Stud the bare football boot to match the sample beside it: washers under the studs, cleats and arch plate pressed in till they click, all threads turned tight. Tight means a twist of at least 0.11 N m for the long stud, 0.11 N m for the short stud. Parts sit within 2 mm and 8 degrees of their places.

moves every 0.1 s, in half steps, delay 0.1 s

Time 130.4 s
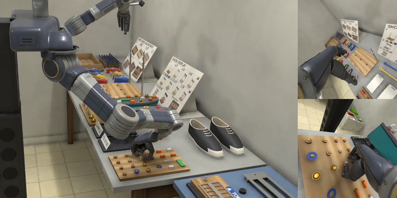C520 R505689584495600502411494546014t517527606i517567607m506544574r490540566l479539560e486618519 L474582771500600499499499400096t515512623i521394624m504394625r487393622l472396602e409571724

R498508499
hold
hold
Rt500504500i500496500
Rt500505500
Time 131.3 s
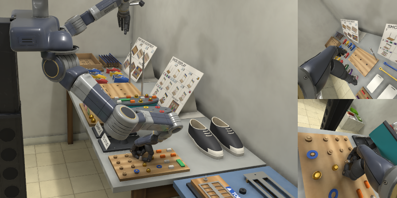C520 R505690584495600502411494546006t517531606i518562608m506543574r490540566l479539560e485619519 L474582771500600499499499400096t515512623i521394624m504394625r487393622l472396602e409571724

Rt501501499i501498498l500500499
Rt501504498i501495497m500500497r500500497l500500498
Rt501507496i502491495l501500497
Ri501492497m500500497r500500497
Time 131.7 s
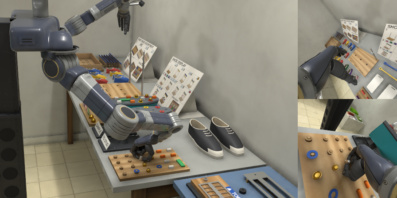C520 R505690584495600502411494546005t518532606i518560607m506544572r490540564l479539559e485619519 L474582771500600499499499400096t515512623i521394624m504394625r487393622l472396602e409571724

Rt501509497i502491497m500500497r500500497l501501497
Ri501491496m500500497r500500497
Rm500500497r500500497l500500498
Rt501509496m500500497r500500497l500500498
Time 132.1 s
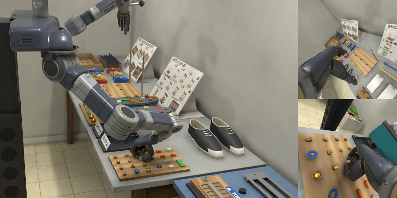C520 R505690584495600502411494546004t518532606i518560608m506544568r490540561l479540555e485619519 L474582771500600499499499400096t515512623i521394624m504394625r487393622l472396602e409571724

R498490499
R498476499501498498500m500500497r500501498l500501498
R494464501501492498500e511480498
R491456506500486500500e519472504
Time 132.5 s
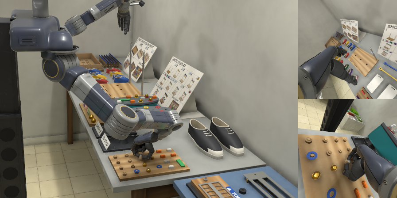C520 R505687584496600503411495544004t518532606i518560608m506544565r490541558l479540553e485618518 L474582771500600499499499400096t515512623i521394624m504394625r487393622l472396602e409571724

R486436512500474500500m500501498r499501499l500501499
R482416519500462500500
R479406522500454500500
R477402523499452502500r500501499l500501499e540446541
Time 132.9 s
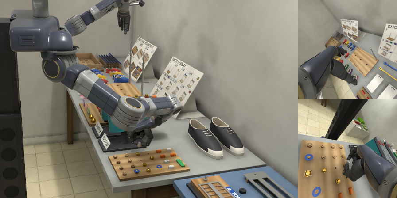C520 R502672587495600502403495523005t518532606i518560608m506545563r490542557l478541552e490611520 L474582771500600499499499400096t515512623i521394624m504394625r487393622l472396602e409571724

R477398523499450502500e543426546
R475400524500450500500e543404550
R467410536500448500500e538392564
R459422547499444502500e533392588
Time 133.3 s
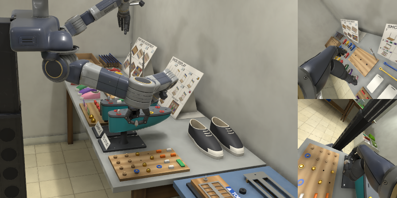C520 R497650593495600500401495486005t518532606i518560608m506545563r490542556l478542551e499595529 L474582771500600499499499400096t515512623i521394624m504394625r487393622l472396602e409571724

R449448564499444502500e520424606
R441472579500446500500e509450622
R438488583500450500500e498468626
R438496583500452500500e487486628
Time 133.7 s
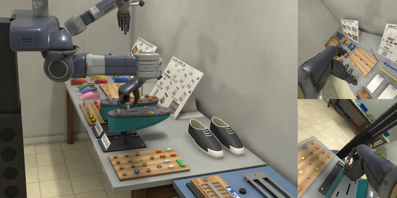C520 R485641608496600497416495447005t518532606i518560608m506545563r490542556l478542551e504577550 L474583771500600499499499400096t515512623i521394624m504394625r487393622l472396602e409571724

R440502577500454500500e478502620
R447508568500458500500e470498607
R465518542502474501500e476494571
R484526516503490500500e488496531
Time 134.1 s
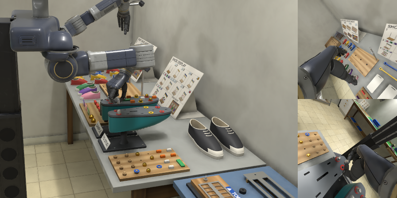C520 R473642625497600495437494422005t518532606i518560608m506545563r490542556l478542551e500575576 L474583771500600499499499400096t515512623i521394624m504394625r487393622l472396602e409571724

R496520499
hold
hold
hold
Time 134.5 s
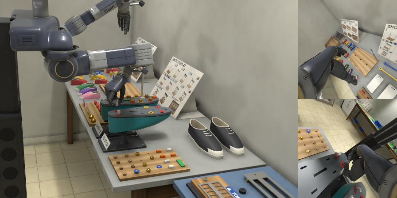C520 R473645626497600496439495421005t518532606i518560608m506545563r490542556l478542551e498575580 L474582771499600499499499400096t515512623i521394624m504394625r487393622l472396602e409571724

hold
hold
hold
hold
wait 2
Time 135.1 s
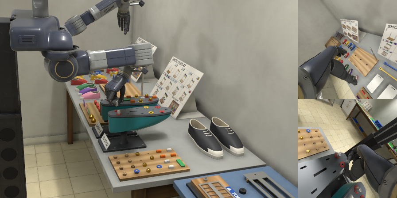C520 R473645626497600496439495421005t518532606i518560608m506545563r490542556l478542551e498575580 L474583771500600499499499400096t515512623i521394624m504394625r487393622l472396602e409571724

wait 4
R498516496502500497500
R498528496504500491500
R498524496503496492500
R497510498501490498500
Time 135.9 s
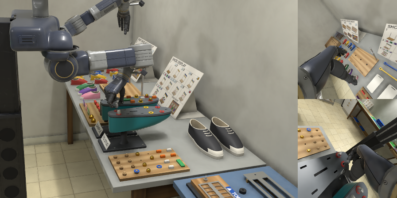C520 R473648626500600497438498421005t518532606i518560608m506545563r490542556l478542551e498576580 L474583771500600499499499400096t515512623i521394624m504394625r487393622l472396602e409571724

R497504498502480501500
R500502497500472500500
R498502496500468500500e489492522
R498500496500464500500
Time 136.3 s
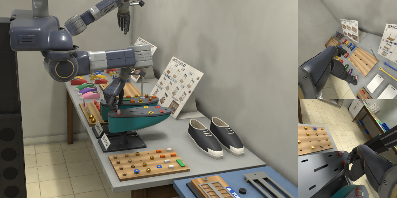C520 R473650626501600498450499413005t518532606i518560608m506545563r490542556l478542551e497577582 L474583771500600499499499400096t515512623i521394624m504394625r487393622l472396602e409571724

R498500496501462498500
R498500496501464498500
R498500496500470500500
R498500496500476500500e492494514
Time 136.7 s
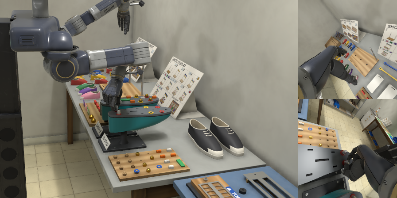C520 R473650625502600499475499403005t518533606i518560608m506545563r490542556l478542551e495575586 L474583771500600499499499400096t515512623i521394624m504394625r487393622l472396602e409571724

R498502496500486500500
R498502496
hold
hold
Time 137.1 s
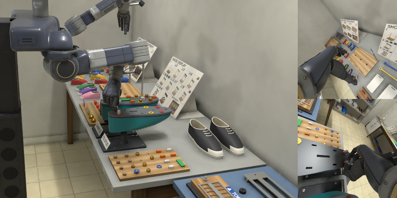C520 R473651625502600499486499401005t518532606i518560608m506545563r490542556l478542551e495574587 L474583771500600499499499400096t515512623i521394624m504394625r487393622l472396602e409571724

R500502497496528502500
R501500498493560507500e509524487
R501502498495586507500e520524462
R501502498499602502500e526516443
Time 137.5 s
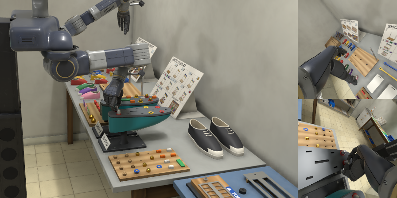C520 R473651626498600495459495409005t517533606i518560608m506545563r490542556l478542551e496576585 L474583771500600499499499400096t515512623i521394624m504394625r487393622l472396602e409571724

R500502497500612500500
R500502497500616500500e530512406 Le503498500
R501502496502616501500e524504397
R501502496502614501500
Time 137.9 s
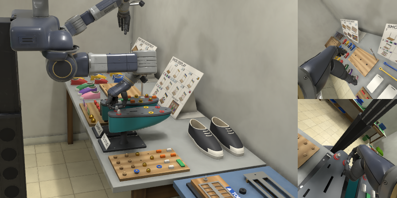C520 R473651626496600498405495469005t517533606i518560608m506545563r490542556l478542551e502579570 L474583771499600499499499400096t515512623i521394624m504394625r487393622l472396602e409571724

R499500494500614500500e508496383
R499500494500610500500e498478393
R498500496502592501500
R496500495502568501500e491476444
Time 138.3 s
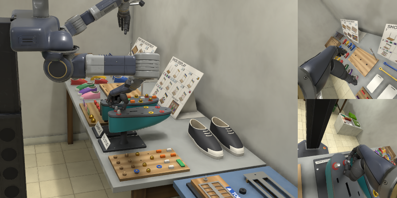C520 R474651626496600502412496547005t517533606i518560608m506545563r490542556l478542551e504577546 L474582771500600499498499400096t515512623i521394624m504394625r487393622l472396602e409571724

R496500495502538501500
hold
hold
hold
